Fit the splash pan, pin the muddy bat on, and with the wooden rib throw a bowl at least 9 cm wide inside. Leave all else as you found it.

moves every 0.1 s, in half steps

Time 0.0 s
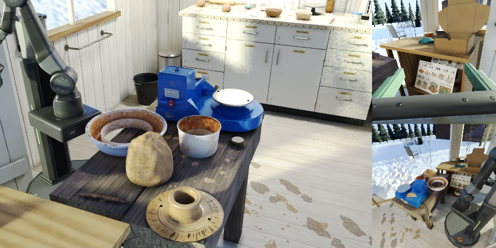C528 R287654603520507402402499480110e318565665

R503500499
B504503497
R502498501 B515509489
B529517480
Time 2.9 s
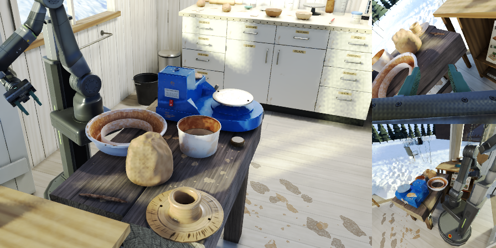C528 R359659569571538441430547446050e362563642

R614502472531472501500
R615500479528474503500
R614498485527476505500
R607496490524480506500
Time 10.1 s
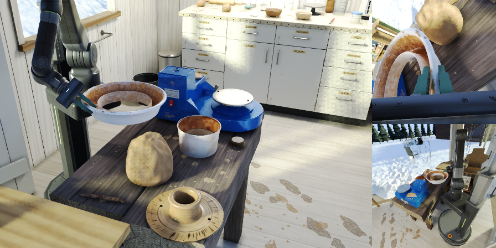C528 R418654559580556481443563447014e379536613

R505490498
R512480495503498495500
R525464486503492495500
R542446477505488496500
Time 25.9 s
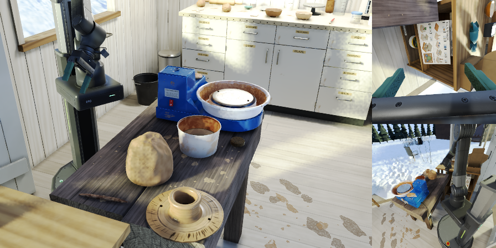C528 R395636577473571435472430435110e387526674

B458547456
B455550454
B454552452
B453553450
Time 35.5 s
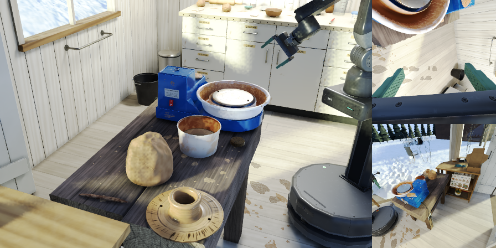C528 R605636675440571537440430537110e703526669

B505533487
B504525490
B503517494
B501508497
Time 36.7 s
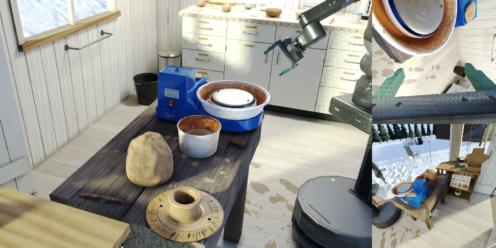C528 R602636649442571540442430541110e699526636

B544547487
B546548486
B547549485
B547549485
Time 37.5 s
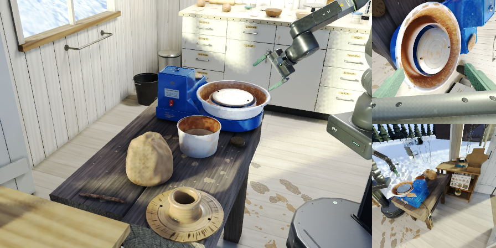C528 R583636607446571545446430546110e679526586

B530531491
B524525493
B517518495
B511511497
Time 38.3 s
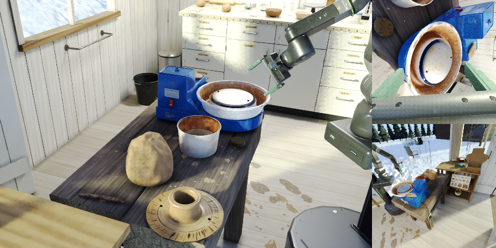C528 R576636595447571546447430547110e671526572

hold
R498500487500498500500
R493500471
R484502444502494501500
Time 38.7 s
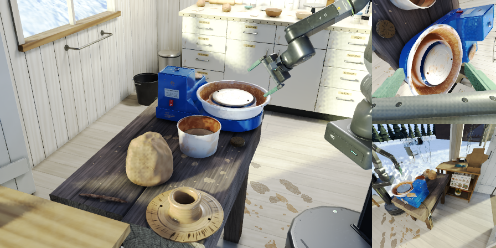C528 R575636592447571546447430547110e671526571

R477504418501490503500
R473506396501488503500
R468504384503486504500
R465506378504486502500
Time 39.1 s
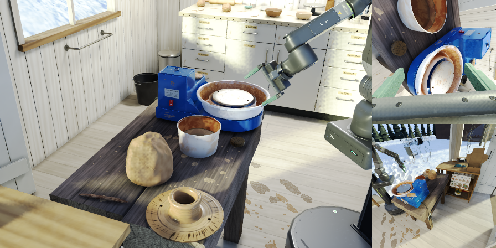C528 R570637571442569542444428541110e664527566

R466508376501486503500
R467510379501486503500
R467512379501488503500
R467516379500490500500
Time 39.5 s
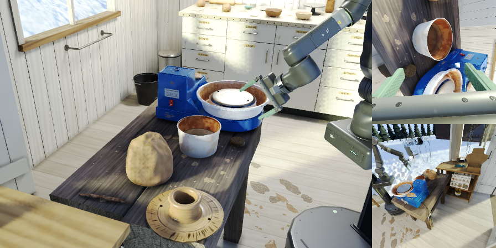C528 R562640544437568538442426534110e654531555

R467520381500490500500
R466522383500490500500
R469526382498492499500
R468530384498492499500
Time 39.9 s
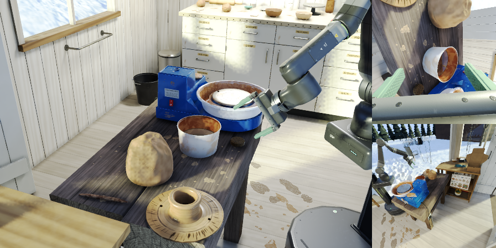C528 R554645518435568534439427531110e644538541

R468532384498492499500
R470532385498494499500
R469532387498496499500
R469534387498494499500
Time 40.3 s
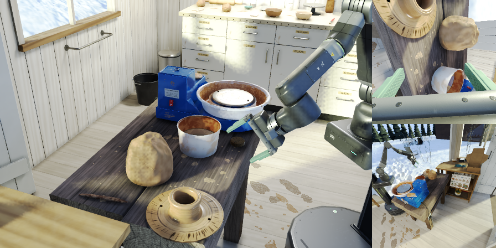C528 R547652492435569531437428529110e635550526

R467534386498494499500
R470534385498494499500
R470532389498494499500
R472528399498494499500
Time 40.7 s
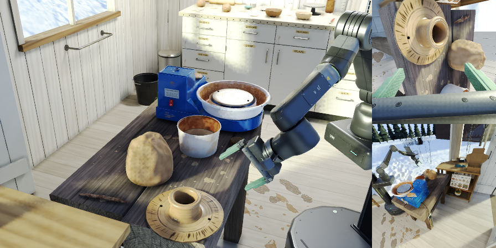C528 R540660467434570528435429526110e627565512

R477524415
R483516442498496499500
R491508466
R496502486
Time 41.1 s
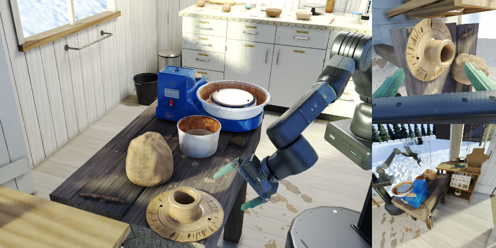C528 R536664453434571526434430525110e624576504

hold
R501498503
hold
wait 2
R502498505
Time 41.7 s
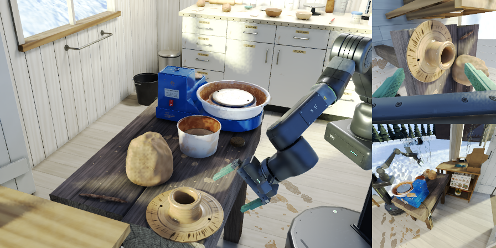C528 R536664452434571526434429525110e624577504

R501496507
hold
hold
hold
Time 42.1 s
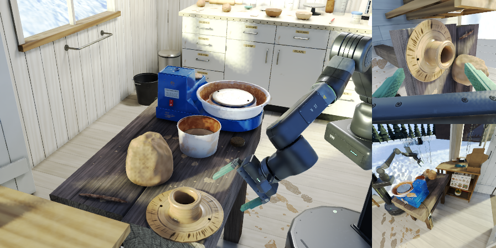C528 R536664453434571526434429525110e624577504

R505508503503500508492
R511520506505500516471
R516540508510500528500
R519556515516502538460
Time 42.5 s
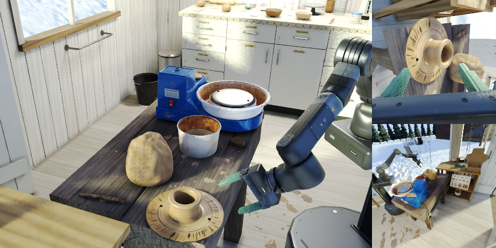C528 R538671454424558529446419521078e626579500

R527566514519500546469
R527566514518500548464
R525568513517500550500
R518570514518500548500
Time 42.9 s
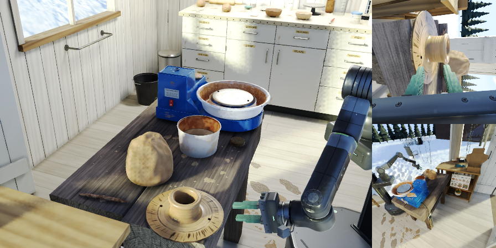C528 R543686456410524535477403509034e630595488

R502568514515500540500
R482560518511500531500
R470550518508500520500
R466538518506500514493
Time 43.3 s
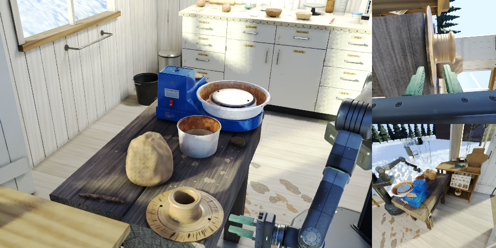C528 R539699459407503536497400501034e628618482

R464520517
R464508517501500503490
R468498515
R473498513
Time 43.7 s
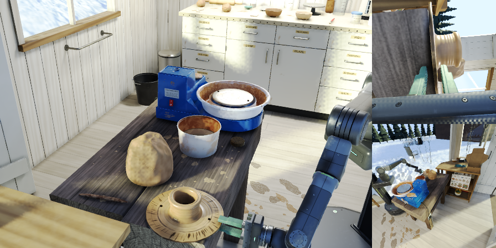C528 R531701462407500536500400500024e623625484

hold
R498498504
R501498503
hold
R501498503500500500476
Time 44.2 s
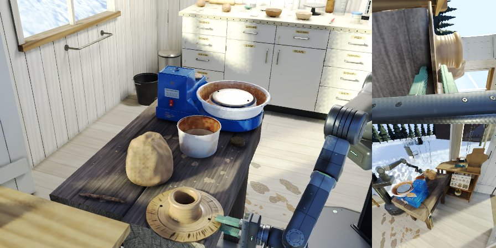C528 R530701463407500536500400500024e622625485

hold
hold
hold
hold
hold
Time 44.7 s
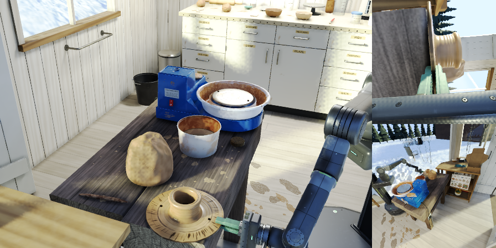C528 R530700463407500536500400500006e622625485

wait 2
R507502499
R513502498
R521502495
R524502492
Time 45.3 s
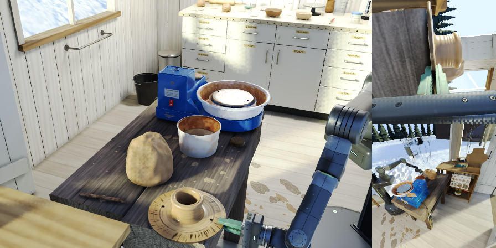C528 R532700462407500536500400500006e623624484

R524502492
R519502494
R513502498
hold
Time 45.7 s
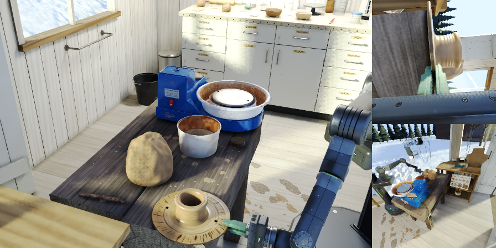C528 R535700461407500536500400500006e625624483

hold
R501498503
hold
hold
hold
R502498501500500500512
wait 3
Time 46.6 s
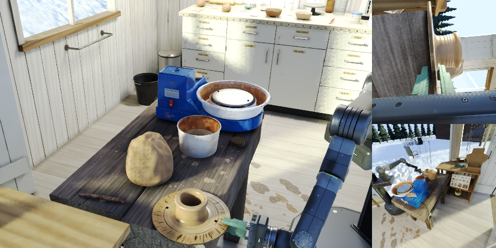C528 R535700461407500536500400500018e625624483

hold
hold
R497498505
R492500507
R486500509
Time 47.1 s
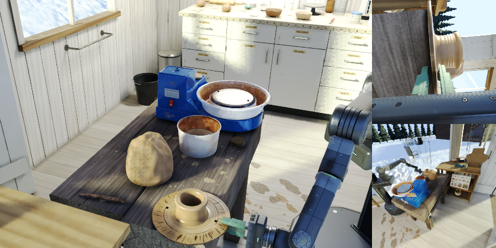C528 R534701461407500536500400500018e625624484

R482500509
R482498509
R486498509
hold
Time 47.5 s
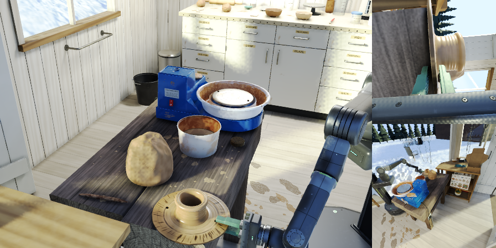C528 R530701463407500537500400500018e623625485

hold
hold
R501498503500500500482
hold
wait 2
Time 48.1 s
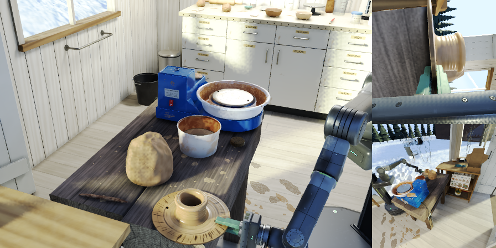C528 R530700463407500536500400500006e622625485

hold
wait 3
R502488501501500503500
R504472500502500505500
R508450502503500508500
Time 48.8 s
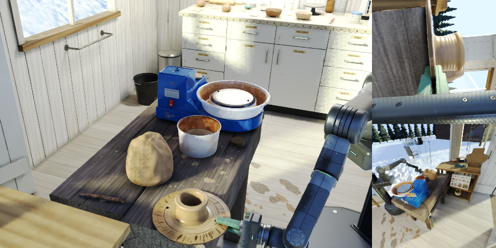C528 R530699463407501536499400500006e623623485

R512432504503500511500
R514420512504500514500
R517412520
R517410523
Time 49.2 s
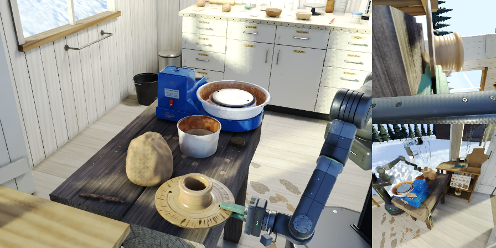C528 R533684465407496536503400499006e625609486

R517416523
R513436518
R509456514
R503476506
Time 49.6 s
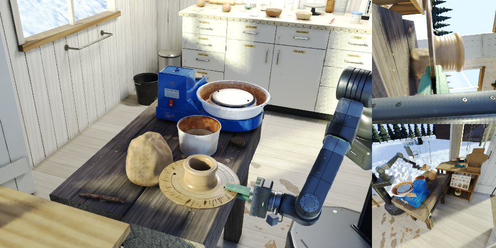C528 R536671469407496536503400499006e627596489

R501488503502500505500
hold
hold
R506488514
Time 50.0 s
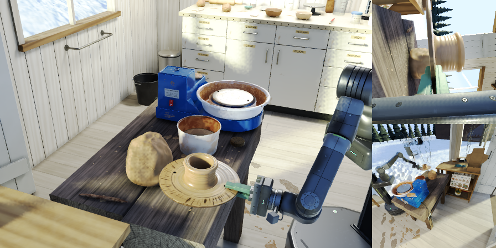C528 R536671469407497536503400499006e627595489

R509480530
R517468554502502505500
R522458575
R528452589500504504500
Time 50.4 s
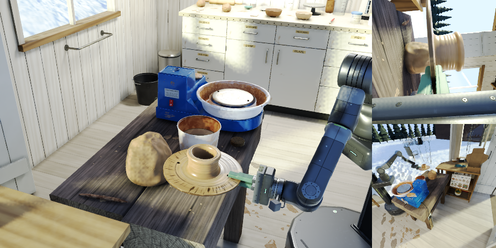C528 R539666479407497536503400498006e628586494

R529452596499504502500
R529454599499504502500
R529460603501506503500
R530468606501506503500
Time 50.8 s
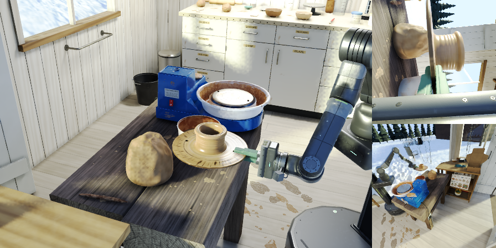C528 R546657500408500539500400500006e629571504

R532476607501506503500
R532480607501508503500
R531484609501508503500
R531488609502508505500
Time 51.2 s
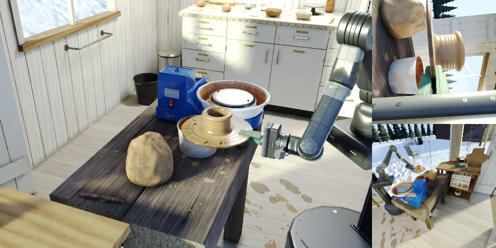C528 R552654523410502543498400501006e629562514

R531490609502508505500
R531488609501508503500
R531488609501506503500
R531488609503508504500
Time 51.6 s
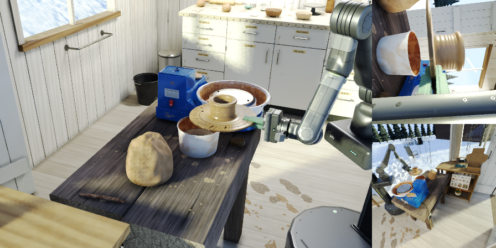C528 R559652546412504547497400502006e627557523

R531488609503508504500
R529488608501508503500
R529490608501508503500
R529492608501508503500
